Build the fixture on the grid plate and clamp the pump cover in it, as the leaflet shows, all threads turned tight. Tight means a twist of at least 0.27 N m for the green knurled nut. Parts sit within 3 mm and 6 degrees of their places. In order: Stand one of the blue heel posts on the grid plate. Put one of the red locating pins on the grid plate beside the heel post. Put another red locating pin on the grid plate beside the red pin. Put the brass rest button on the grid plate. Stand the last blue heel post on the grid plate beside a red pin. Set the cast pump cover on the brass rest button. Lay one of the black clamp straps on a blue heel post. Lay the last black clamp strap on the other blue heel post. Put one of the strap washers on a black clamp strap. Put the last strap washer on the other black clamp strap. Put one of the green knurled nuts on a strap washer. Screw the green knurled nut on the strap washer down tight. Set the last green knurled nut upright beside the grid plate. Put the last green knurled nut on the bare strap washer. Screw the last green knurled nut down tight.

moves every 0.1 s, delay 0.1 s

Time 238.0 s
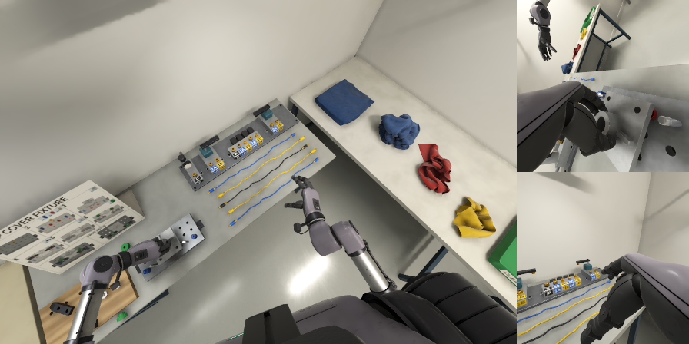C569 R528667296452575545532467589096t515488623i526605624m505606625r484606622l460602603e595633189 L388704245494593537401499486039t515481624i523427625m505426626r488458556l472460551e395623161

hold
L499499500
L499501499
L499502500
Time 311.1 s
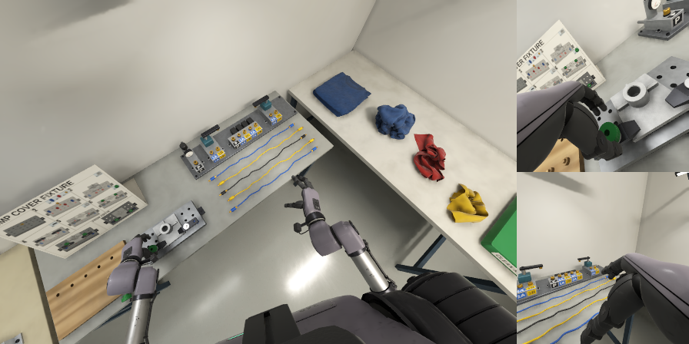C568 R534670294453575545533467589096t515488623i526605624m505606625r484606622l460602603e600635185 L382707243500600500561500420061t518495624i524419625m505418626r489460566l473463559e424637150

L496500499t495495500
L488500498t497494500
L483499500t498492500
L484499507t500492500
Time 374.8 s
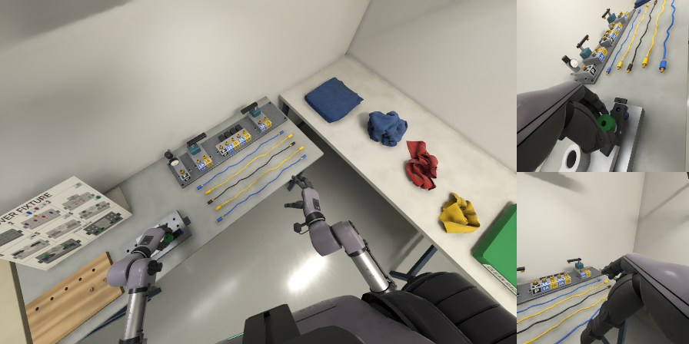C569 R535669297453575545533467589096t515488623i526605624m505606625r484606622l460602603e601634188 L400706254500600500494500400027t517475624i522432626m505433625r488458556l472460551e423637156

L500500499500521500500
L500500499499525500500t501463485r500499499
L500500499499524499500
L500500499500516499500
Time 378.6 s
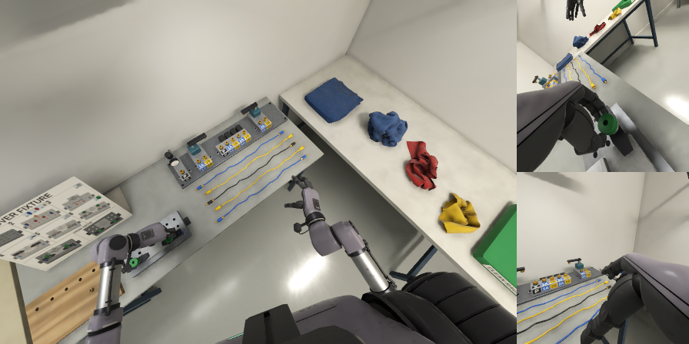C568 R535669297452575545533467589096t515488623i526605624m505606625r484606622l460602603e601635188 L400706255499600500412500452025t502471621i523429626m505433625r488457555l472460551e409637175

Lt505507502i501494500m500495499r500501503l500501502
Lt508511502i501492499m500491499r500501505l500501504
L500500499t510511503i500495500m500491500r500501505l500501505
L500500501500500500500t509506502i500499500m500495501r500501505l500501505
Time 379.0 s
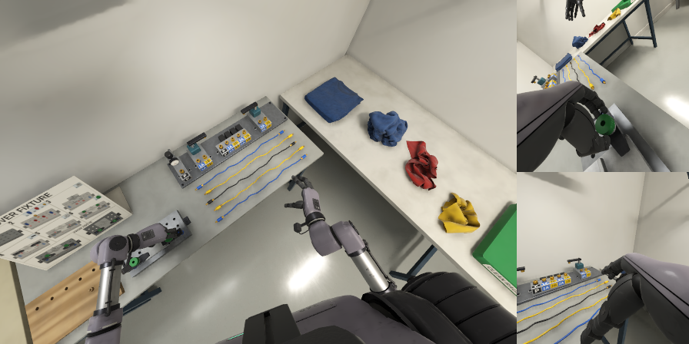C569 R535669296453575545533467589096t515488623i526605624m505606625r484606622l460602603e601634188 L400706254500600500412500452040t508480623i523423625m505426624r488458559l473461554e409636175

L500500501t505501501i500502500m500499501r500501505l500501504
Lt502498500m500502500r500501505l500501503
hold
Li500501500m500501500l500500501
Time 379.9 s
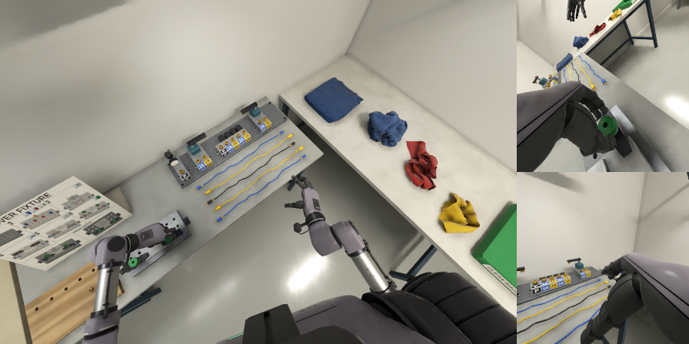C569 R535669297453575545533467589096t515488623i526605624m505606625r484606622l460602603e601635188 L400703254499600500413499451042t515482624i523425625m505424625r489460566l473462559e408635174

L508478488506488506500t500509500i501491500m500491500
L511478485508486507500t500511500i501489500m500490500
L511479486508486507500t500512500i501489500m500489500
L511480488508486507500t500511500i501490500m500490500
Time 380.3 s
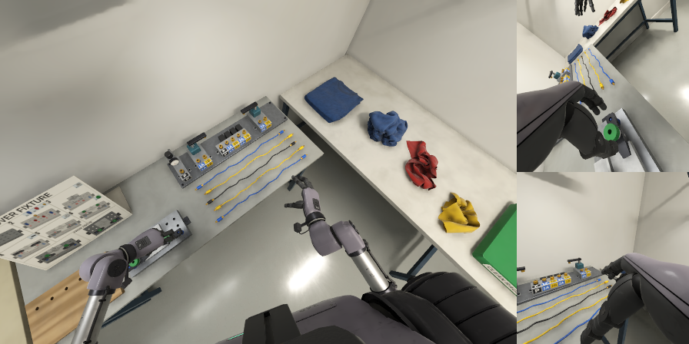C569 R531668295452575545532467589096t515488623i526605624m505606625r484606622l460602603e598633187 L399693247491599507421497439059t515490624i524416625m505416625r489460566l473462559e399622156

L512480487508486507500m500493500
L512480487508486506500
L511480488508486506500
L509484491506489505500
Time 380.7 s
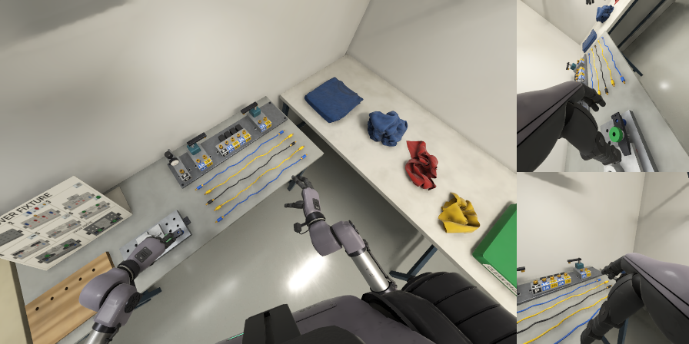C569 R535669297452575545533467589096t515488623i526605624m505606625r484606622l460602603e601634189 L407684244477596515438498422079t515501624i525406625m505406625r489460566l473462559e399608145

L506490493504492504500
L502494497503496503500
hold
hold
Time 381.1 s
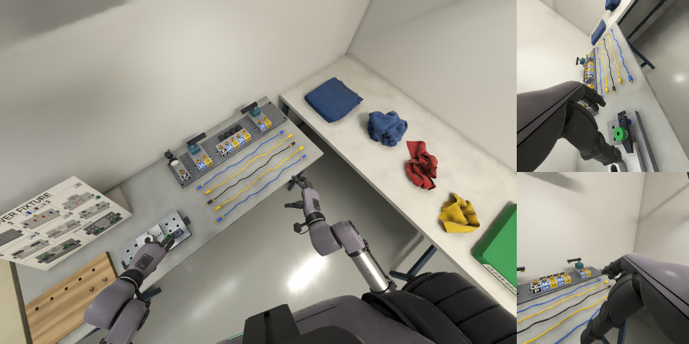C569 R535669296453575545533467589096t515488623i526605624m505606625r484606622l460602603e601634188 L410680242471594519445500416080t515501624i525406625m505406625r489460566l473462559e403606138

hold
hold
hold
hold
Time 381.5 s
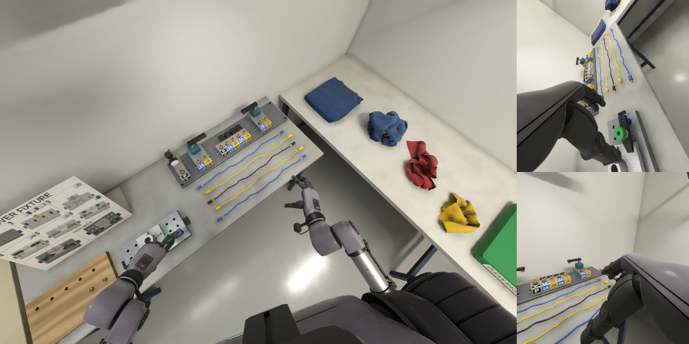C569 R535669297453575545533467589096t515488623i526605624m505606625r484606622l460602603e601634188 L409680242471594519445500416080t515501624i525406625m505406625r489460566l473462559e403606138

hold
hold
hold
hold
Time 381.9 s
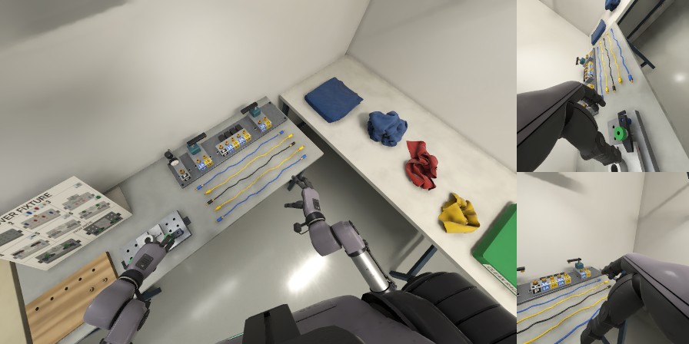C569 R535669297453575545533467589096t515488623i526605624m505606625r484606622l460602603e601634188 L409680242471594519445500416080t515501624i525406625m505406625r489460566l473462559e403606138

done
